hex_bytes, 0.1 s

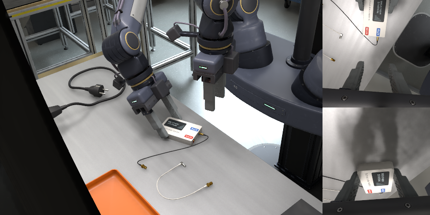R -23 554 684, 44 86 -25, 50 -1 86, 59. L 81 450 636, 1 100 -1, 50 1 87, 44. Camera 1422, -5 59 81, 100 8 0

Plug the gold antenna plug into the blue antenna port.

80080080080080080042E800800800800800800994
